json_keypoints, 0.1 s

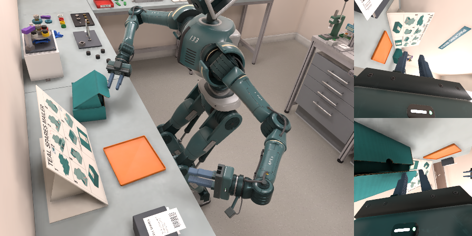R 463 -28 119, 44 75 -49, -87 50 -2, 30. L 316 622 201, 81 -57 -9, 12 1 99, 30. Base. Camera 596 1146 915, -28 -71 -64, -95 31 8
{"right": {"points": [410.3, -118.0, 177.2, 485.1, -40.1, 119.1, 441.7, -15.1, 118.3]}, "left": {"points": [218.8, 690.5, 211.8, 319.4, 621.9, 225.6, 313.5, 621.4, 176.1]}, "base": [0.0, 0.0, 0.000]}

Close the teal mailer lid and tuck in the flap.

{"right": {"points": [410.5, -117.6, 177.0, 485.2, -39.7, 118.9, 441.8, -14.8, 118.1]}, "left": {"points": [218.8, 690.7, 211.6, 319.4, 622.1, 225.4, 313.5, 621.6, 175.9]}, "base": [0.9, 4.7, 0.000]}
